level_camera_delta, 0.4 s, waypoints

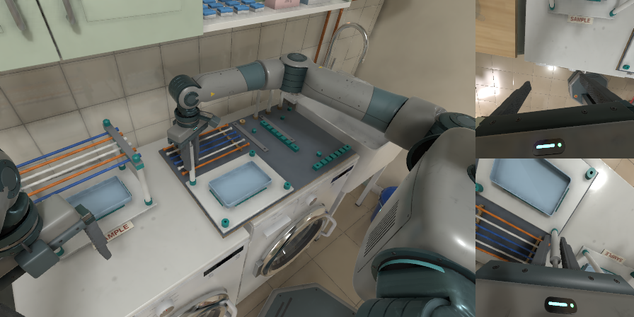R -108 611 592, 0 100 -1, -51 -1 -86, 27. L -253 472 162, 0 100 0, 58 0 82, 128. Base. Camera 736, 5 70 71, 100 -7 0

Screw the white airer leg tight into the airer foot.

R500500500500540499489 L500500501500500500500 B500500500
